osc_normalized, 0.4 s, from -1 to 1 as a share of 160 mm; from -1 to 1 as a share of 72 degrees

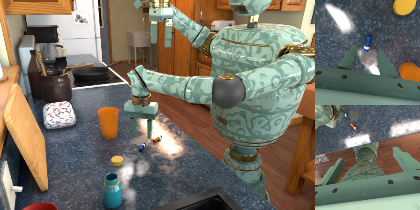R 396 -113 371, 0 0 -100, 0 -100 0, 110. L 521 3 64, -2 -1 -100, 77 -64 0, 46. Camera 806 744 489, -39 -84 -37, -91 42 1

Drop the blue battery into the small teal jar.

[0.000, 0.000, 0.000, 0.000, 0.000, 0.000, -1.00, 0.023, 0.019, -0.243, 0.000, 0.000, 0.000, 0.16]
